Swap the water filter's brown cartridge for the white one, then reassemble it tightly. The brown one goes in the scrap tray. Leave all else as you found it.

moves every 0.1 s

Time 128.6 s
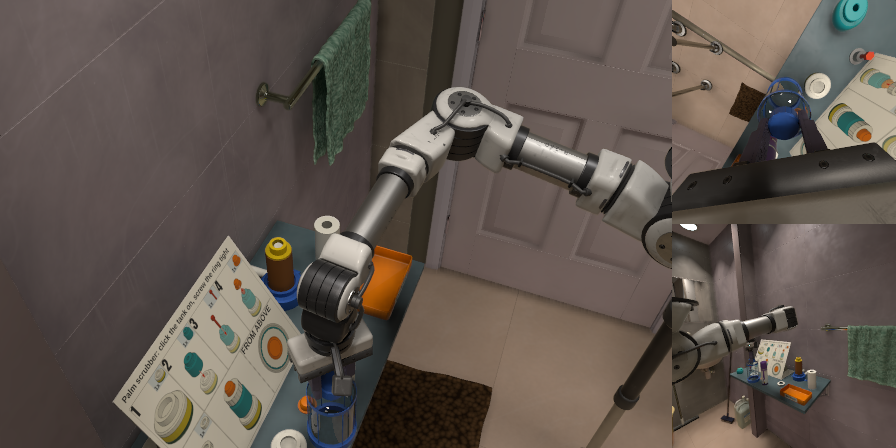C546 R498725377500600500409500458039e547658453

R500508500
hold
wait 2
R500501500
R500500500500500500518
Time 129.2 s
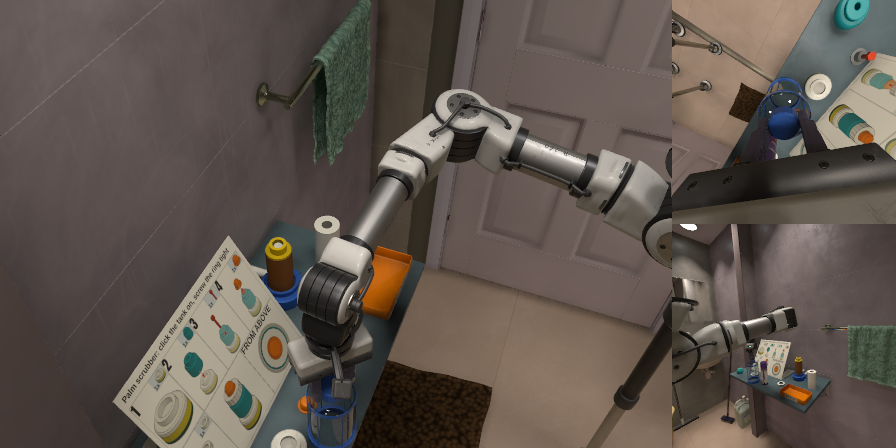C546 R498725377500600500409500458039e547659453

hold
hold
hold
hold
hold
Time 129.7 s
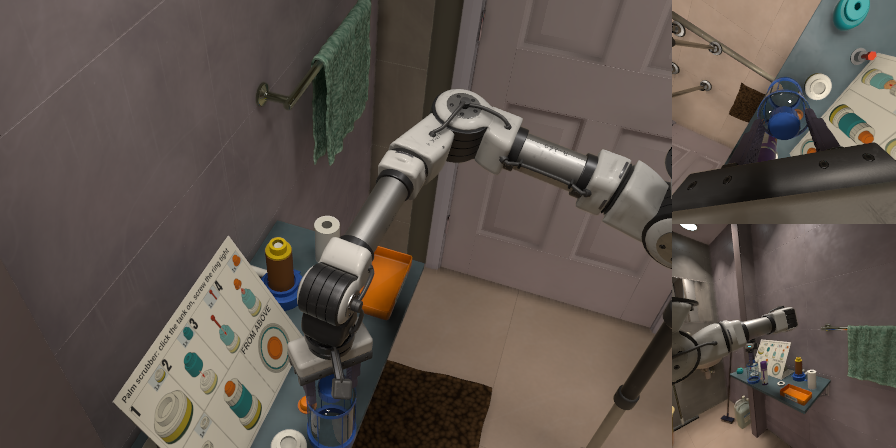C546 R498725377500600500409500458057e547659453

R500498501499501500500
R499488503496510499500
R496478508492521497500
R491477517489529497500
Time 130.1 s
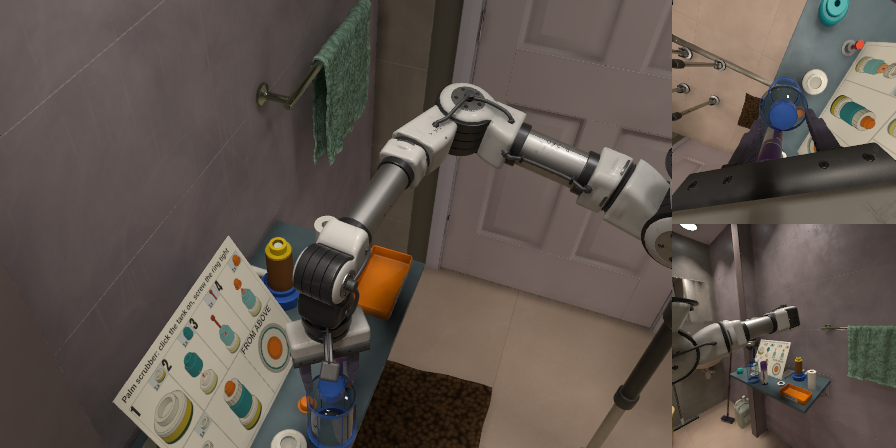C546 R497720379501600492403499476057e549658456

R486483525488532498500
R483491530487532499500
R482496532487532501500
R482501534487533503500
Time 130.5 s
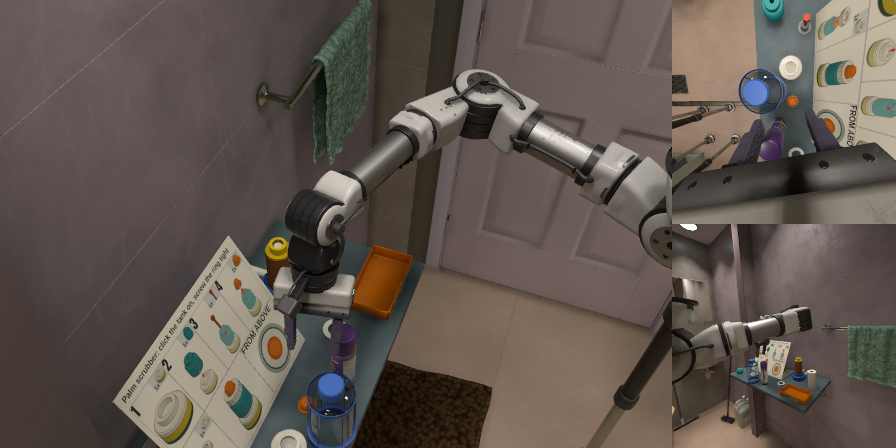C546 R490716391494596474402500522057e557660469

R482501534488533504500
R484501535488533505500
R485501536489533507500
R487501539490533508500
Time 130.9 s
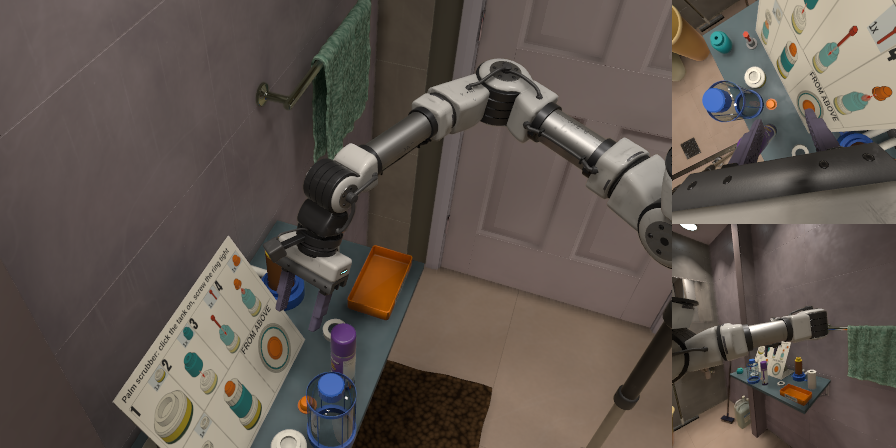C546 R484717406472590466423500564057e568663482

R489500540491533509500
R491500541492533510500
R493500541493533512500
R495500543495533512500e529501516
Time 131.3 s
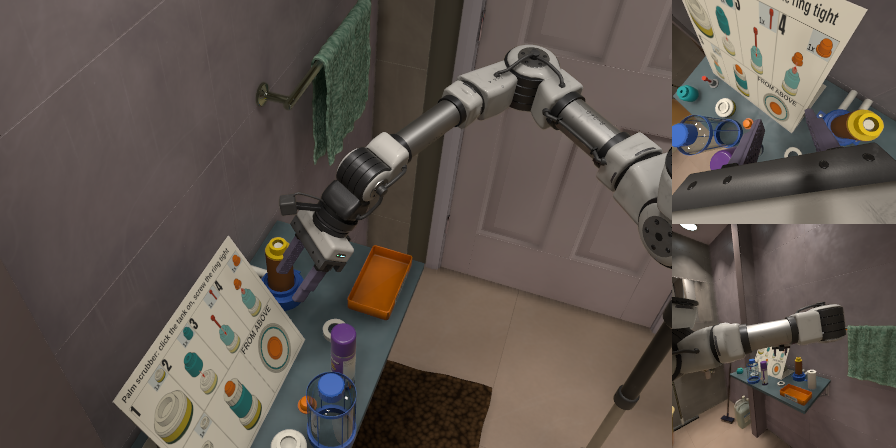C546 R480717423445580476459500591057e582662492

R497500544496534512500e526506514
R498500545498534513500e519514510
R499500545499533513500
R500499541500530512500
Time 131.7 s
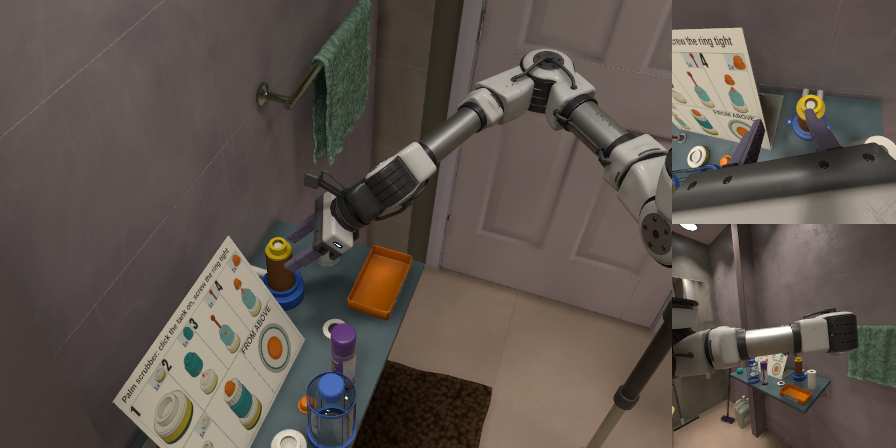C546 R480717441427568503504501600057e591667497

R500499535501526510500
R500499522501516506500
R500500508501506503500
hold
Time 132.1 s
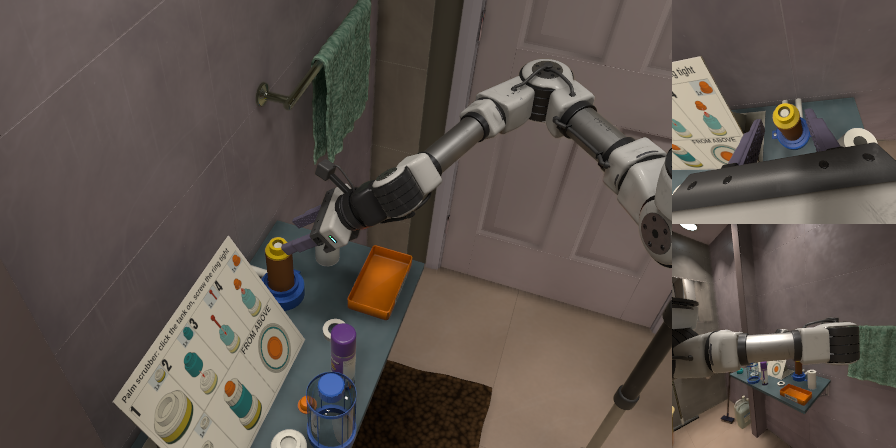C546 R479716448424562517523501597057e592672498

hold
R491508502500500499500
R483515504
R479519505
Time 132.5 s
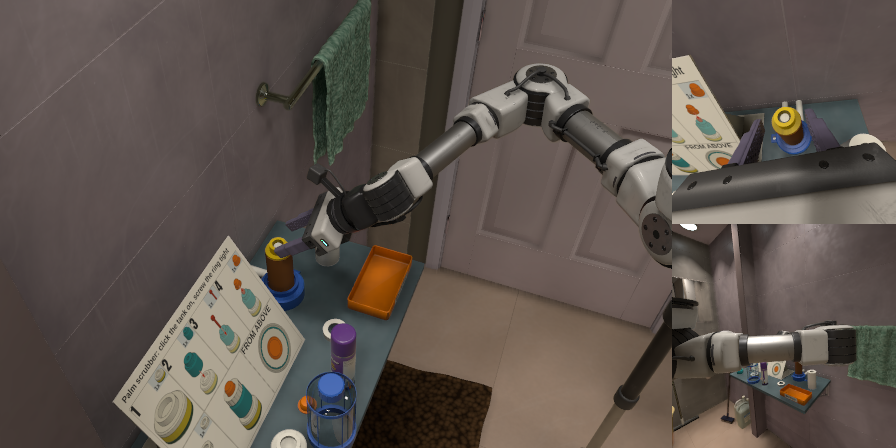C546 R475720449424563517522500597057e590674497

R482516504
R489509503501500500500e492503496
Re496499498
hold
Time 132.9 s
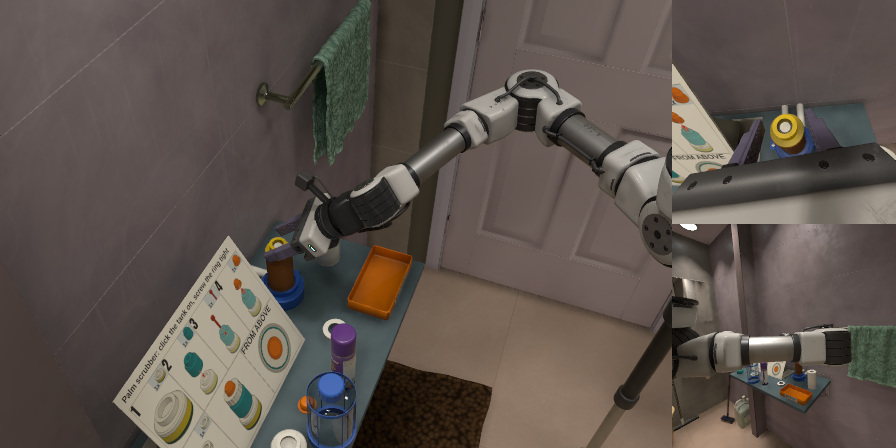C546 R471724450424563518522499597057e587676495

R501501500500500500469
hold
R500500500
hold
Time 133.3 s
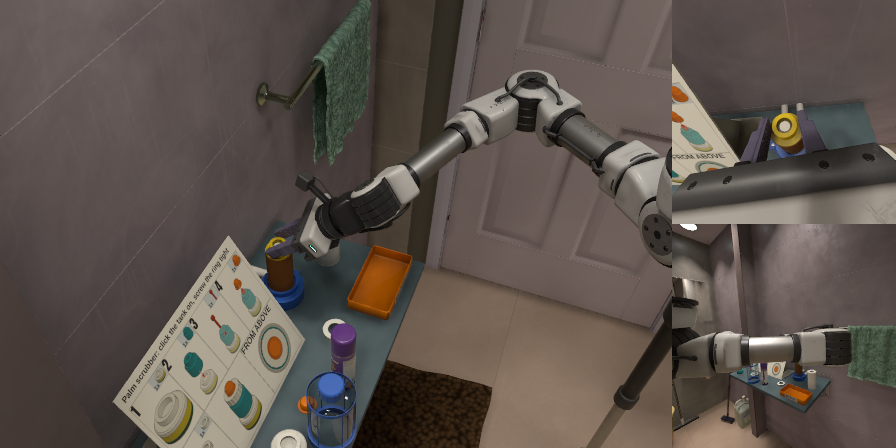C546 R471724450424563518522500597032e587676495

hold
hold
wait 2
R500490500
R501480499
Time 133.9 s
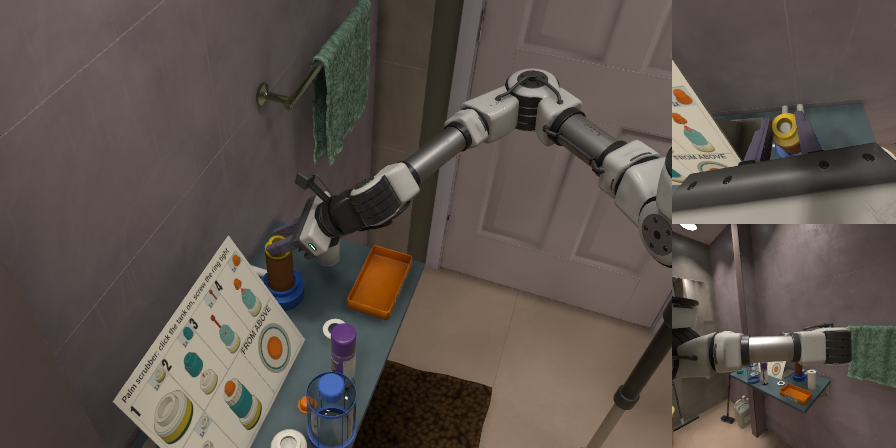C546 R471721450424563518523500597031e587676495

R507477496500502500500
R513483491500504500500
R523498482500505500500e499497500
R532512476500506500500e497504499
